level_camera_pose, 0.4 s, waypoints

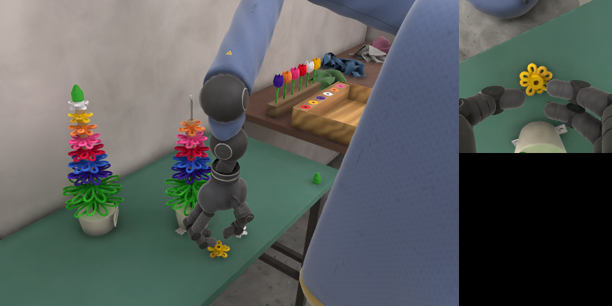R -8 634 725, -6 100 7, -90 -3 -43, 23, tips 0 -23 158, 15 22 160, -15 22 160. Camera 674, 1 49 87, 100 -3 0
R498659431494600507410497457023t500500500i500500500m500500500

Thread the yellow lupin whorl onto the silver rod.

R498665431494600507409497459023
